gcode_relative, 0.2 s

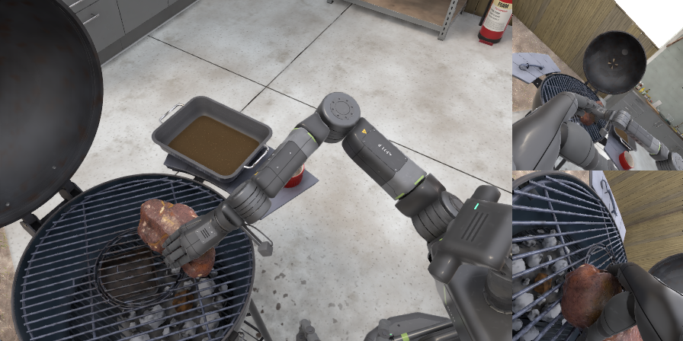R 671 -295 51, 24 -41 -88, 87 49 1, 96, tips 14 -8 124, 20 108 123, 3 109 125, -13 107 122, -28 101 104. L 452 38 318, -17 -97 -19, -99 17 4, 96, tips 15 12 123, 21 -106 124, 4 -106 125, -13 -107 122, -28 -104 102. Camera 627 254 971, -12 -63 -77, -98 18 0

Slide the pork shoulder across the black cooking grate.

T1 G91 G1 X-9.1 Y1.8 Z-0.3 A0.1 B0.3 C-6.7 S84.8
T2 G91 G1 X0.4 Y0.3 Z-0.1
